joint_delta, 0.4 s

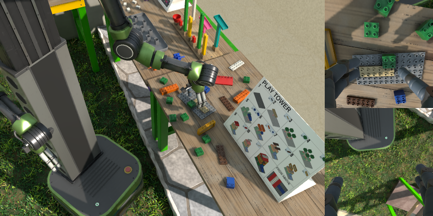R joints 1 -45 112 -1 -107 -1, 72 -222 846, 0 0 -100, 100 0 0, 126, tips 0 -75 146, 12 74 147, -12 74 147. L joints 24 7 72 -29 -105 -50, 397 413 836, 2 -1 -100, -91 42 -3, 68, tips 0 43 145, 12 -41 147, -12 -42 146. Torso joints 788. Base. Camera 823 -417 1942, -37 50 -79, 80 60 0

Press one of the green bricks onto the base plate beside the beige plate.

R499500500500500501500i500500500m500500500 L467532412486554504502t500501500i500500500m500499500 B500500500
